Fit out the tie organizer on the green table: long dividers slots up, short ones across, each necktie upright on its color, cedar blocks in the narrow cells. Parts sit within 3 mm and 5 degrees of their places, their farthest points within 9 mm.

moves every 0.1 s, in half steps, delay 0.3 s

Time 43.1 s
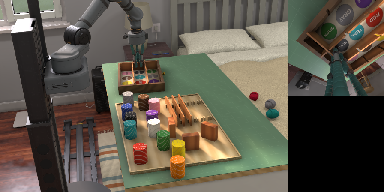C527 R480711769501600501506501400022e448598737

R500478500
R502456500
R502442498
R504440491500502500500
R513456466498510500500
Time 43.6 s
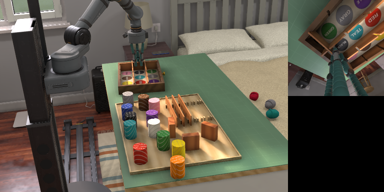C527 R480706769501600501506501400022e446595735

R523476436498520502500
R534488413500526502500
R540490401500528502500
R539492397498530502500
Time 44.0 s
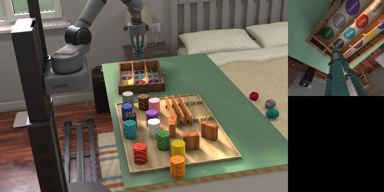C527 R483696762501600501498501400022e446589728

R537494398498530500500
R538496400498530500500
R538496400498530500500
R539496397498530500500
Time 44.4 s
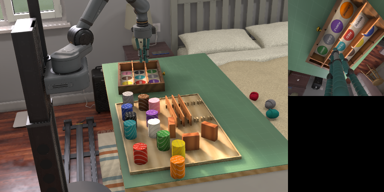C527 R492695739501600501476501403022e450584716

R539498397498530500500
R540498399500530500500
R540498399500530500500
R539498397498530500500
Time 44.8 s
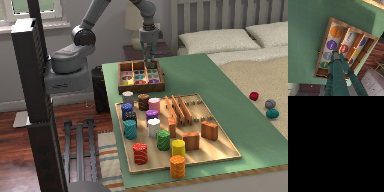C527 R500694717501600501454501411022e456582704

R539500397498530500500
R540500399498530500500e530512451
R540500399498530500500
R538500400498530500500
